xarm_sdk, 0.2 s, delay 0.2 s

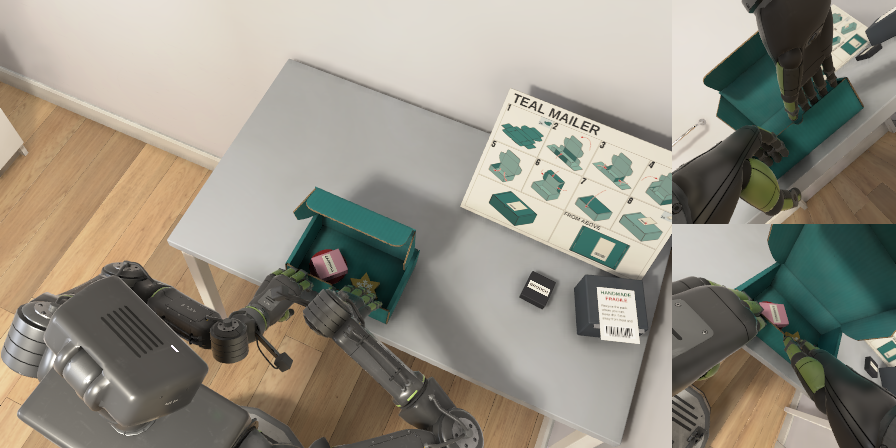R 367 -131 864, -26 -9 -96, 96 6 -27, 30, tips 55 104 74, 26 143 97, 4 153 102, -18 145 97, -40 123 85. L 393 -23 841, 41 -5 -91, -90 8 -42, 46, tips 15 -16 125, 21 -77 125, 4 -77 125, -12 -78 121, -27 -80 109. Base. Camera -33 -336 2136, 42 23 -88, 50 -87 1
right.set_servo_cartesian([366.5, -130.5, 863.8, -164.6, 3.9, 94.6])
right.set_gripper_position(263)
right.move_thumb(55.2, 103.7, 74.3)
right.move_index(26.3, 143.4, 96.6)
right.move_middle(4.5, 153.3, 101.7)
right.move_ring(-18.0, 145.3, 97.4)
right.move_little(-40.0, 123.2, 84.8)
left.set_servo_cartesian([393.5, -22.6, 840.8, -155.3, -0.4, -95.5])
left.set_gripper_position(409)
left.move_thumb(14.9, -16.2, 124.7)
left.move_index(21.0, -77.4, 125.4)
left.move_middle(4.1, -77.3, 125.1)
left.move_ring(-12.2, -77.8, 121.4)
left.move_little(-27.2, -79.8, 109.3)
base.move(0.0, 0.0, 0.0)

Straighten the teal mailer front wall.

right.set_servo_cartesian([374.3, -136.8, 877.5, -166.7, 3.4, 98.4])
right.set_gripper_position(261)
right.move_thumb(55.2, 103.7, 74.2)
right.move_index(26.6, 142.9, 97.2)
right.move_middle(4.5, 153.7, 101.4)
right.move_little(-40.3, 122.7, 85.3)
left.set_servo_cartesian([384.4, -1.0, 850.9, -154.3, -0.7, -99.0])
left.set_gripper_position(414)
left.move_thumb(14.8, -16.1, 124.7)
left.move_index(21.2, -77.7, 125.4)
left.move_middle(4.1, -78.6, 125.2)
left.move_ring(-12.2, -77.6, 121.4)
left.move_little(-27.4, -80.0, 109.3)
base.move(0.1, -0.1, 0.0)
